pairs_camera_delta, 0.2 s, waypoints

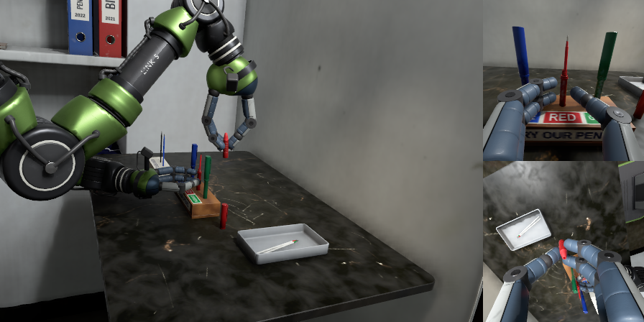R -29 -37 720, -11 95 28, -99 -7 -14, 0, tips 0 -10 145, 12 9 147, -12 5 145. L -123 46 978, 92 -4 38, 37 34 -86, 18, tips 0 18 145, 12 -17 147, -12 -17 147. Base. Camera 1161, 9 -95 -29

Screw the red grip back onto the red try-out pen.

R: position x=-42 y=-27 z=+152 rotation rx=+0.5 ry=+0.3 rz=-1.1 thumb thumb_x=+0 thumb_y=+2 thumb_z=-1 index index_x=+0 index_y=-6 index_z=-3 middle middle_x=+0 middle_y=+0 middle_z=+0 | L: position x=+8 y=+6 z=+6 rotation rx=-2.8 ry=-1.3 rz=-0.6 grip=+1 thumb thumb_x=+0 thumb_y=+0 thumb_z=+0 index index_x=+0 index_y=+0 index_z=+0 middle middle_x=+0 middle_y=+0 middle_z=+0 | base forward=+0 left=-1 turn_left=+0.0
